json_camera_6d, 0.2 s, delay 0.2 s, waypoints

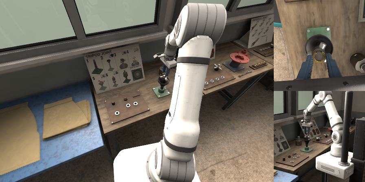R 193 -122 829, 0 64 76, -39 -71 59, 28. Camera 1575, 0 -64 -76
{"arm": {"position": [0.193, -0.122, 0.829], "rotation": [-0.922, 0.295, -0.249, -0.386, -0.705, 0.595], "gripper": 0.028}}

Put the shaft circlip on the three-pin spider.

{"arm": {"position": [0.195, -0.114, 0.839], "rotation": [-0.913, 0.312, -0.263, -0.409, -0.698, 0.589], "gripper": 0.000}}
